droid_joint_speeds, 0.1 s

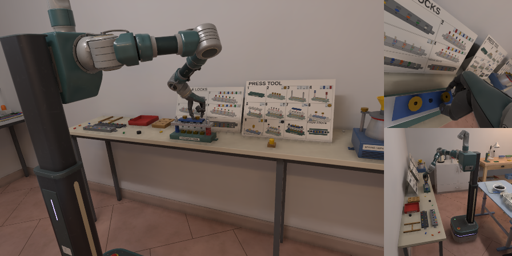R joints 96 51 -125 109 -136 71 -66, 538 -254 128, 0 -1 -100, 78 -62 0, 20, tips 15 22 124, 15 71 126, 6 43 74, -10 40 66, -22 39 59. Torso joints 773. Base. Camera -548 -750 457, 85 42 -31, 42 -91 -8

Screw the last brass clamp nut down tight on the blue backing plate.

[0.02, 0.00, 0.00, 0.01, 0.01, -0.01, -0.06, 0.79, 0.000, 0.000, 0.000, 0.000, 0.000, 0.000, 0.000, 0.000, 0.000, 0.000, 0.000, 0.000, 0.000, 0.000, 0.000, -0.006, 0.000, 0.000, 0.00]
